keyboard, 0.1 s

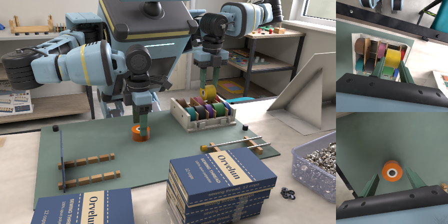R -77 405 736, 0 100 0, 35 0 -94, 74. L 155 335 930, 1 100 0, 94 -1 35, 38. Base. Camera 454, 1 44 90, 100 -2 0

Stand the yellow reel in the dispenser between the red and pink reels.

R> f7 L> f10 x6
